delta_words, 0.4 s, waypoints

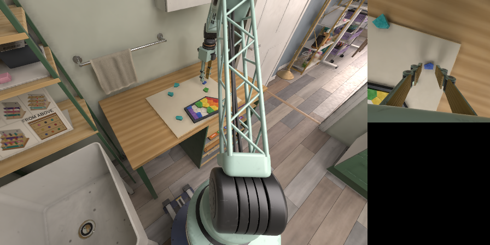R 169 716 1049, 0 100 0, 72 0 69, 49. Base. Camera 785, 0 77 63, 100 0 0

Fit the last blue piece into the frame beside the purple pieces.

R left 1 down 23 tipaway 0 B500500500
